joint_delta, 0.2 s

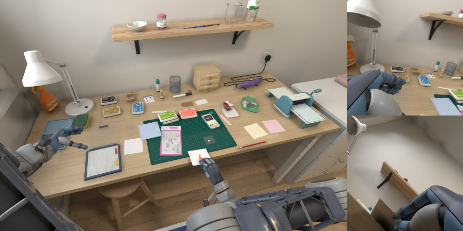R joints 90 91 23 131 -95 -78 -37, 525 -254 762, 92 19 -34, 34 7 94, 0, tips 13 32 104, 18 41 105, 4 41 105, -10 40 102. L joints 32 21 -5 133 97 61 -83, 618 202 971, 22 -82 -53, -97 -25 -1, 81, tips 13 10 103, 18 -89 104, 3 -89 105, -11 -90 102. Torso joints 468. Camera 142 -21 1464, 70 -18 -69, -25 -97 0

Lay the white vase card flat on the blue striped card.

R487428543571585536499500t501509497i499494498m500498499r500498499
